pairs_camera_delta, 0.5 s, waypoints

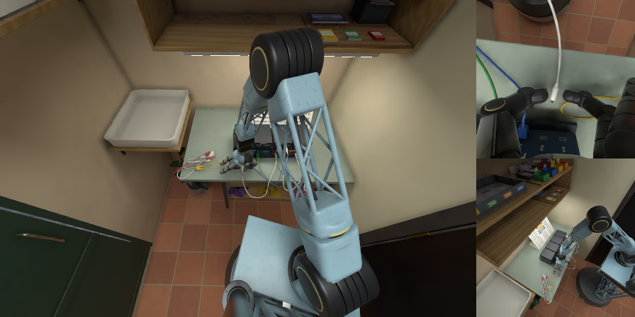R 28 59 1021, 1 56 83, -100 4 -2, 24, tips 0 -25 157, 30 125 157, 0 23 160, -30 124 157. Base. Camera 898, 0 -55 -83

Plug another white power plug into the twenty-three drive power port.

position x=+0 y=+8 z=+12 grip=+1 thumb thumb_x=+0 thumb_y=+0 thumb_z=+0 ring ring_x=+0 ring_y=+0 ring_z=+0 | base forward=+0 left=+0 turn_left=+0.0
